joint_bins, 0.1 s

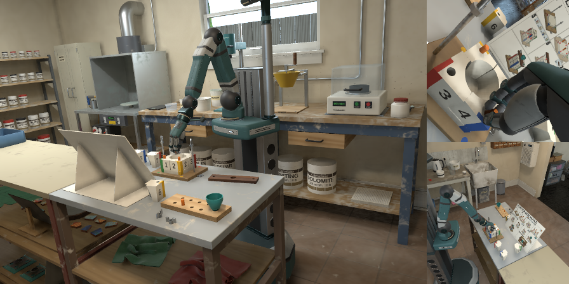R joints -9 10 143 -10 -19, 459 66 917, 7 -19 -98, 91 41 -2, 4, tips 15 36 124, 24 54 125, 6 56 126. Torso joints 612. Base. Camera 1182 1421 1346, -55 -79 -26, -81 59 -8

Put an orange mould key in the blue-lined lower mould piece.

128 128 128 128 128 24 128 126 128 128 130 128 128 130 128 128 128 128 128
